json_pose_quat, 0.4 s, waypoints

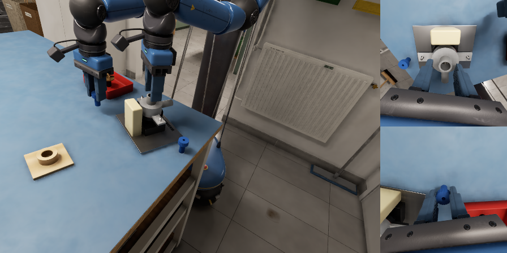R 612 -143 67, 0 0 -100, -11 -99 0, 26. L 585 27 129, -1 -1 -100, -65 -76 1, 42. Base. Camera 1021 282 418, -76 -23 -61, -41 89 17
{"right": {"position": [0.612, -0.143, 0.067], "rotation": [0.001, 0.998, -0.055, 0.001], "gripper": 0.026}, "left": {"position": [0.585, 0.027, 0.129], "rotation": [0.004, 0.937, -0.349, -0.002], "gripper": 0.042}, "base": [0.000, 0.000, 0.000]}

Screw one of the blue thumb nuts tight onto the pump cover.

{"right": {"position": [0.579, -0.071, 0.117], "rotation": [0.002, 1.000, 0.022, 0.000], "gripper": 0.016}, "left": {"position": [0.605, 0.102, 0.139], "rotation": [0.003, 0.967, -0.257, 0.000]}}
